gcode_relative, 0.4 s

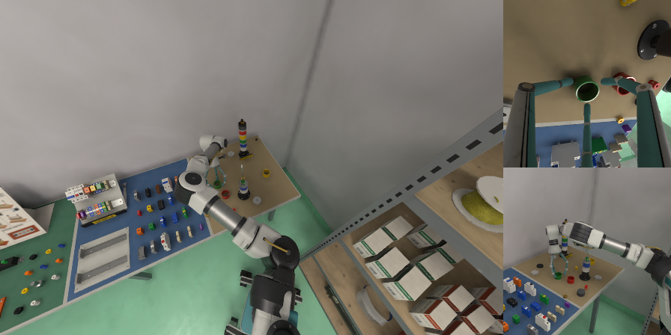R 497 -558 25, -14 29 -95, -41 85 33, 64, tips 0 -39 199, 33 19 199, -33 19 199. Base. Head -74 53. Camera 132 -80 948, 17 -57 -80, -96 -28 0

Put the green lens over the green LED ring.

G91 G1 X0.0 Y0.0 Z0.0 A0.0 B0.0 C0.0 S49.5
M100 (thumb) 0.0 5.3 0.0
M100 (index) -3.9 -2.5 0.0
M100 (middle) 4.6 -3.2 0.1
